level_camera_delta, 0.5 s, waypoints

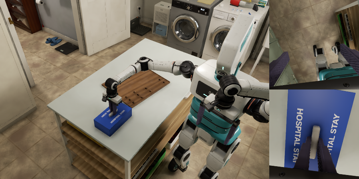R -132 1167 1081, 0 100 0, -80 0 60, 15. L 344 776 615, 0 100 0, -67 0 74, 128. Base. Camera 1259, 1 66 75, 100 -1 0

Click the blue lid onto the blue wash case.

R500498500500500501523 L500501501 B499500500
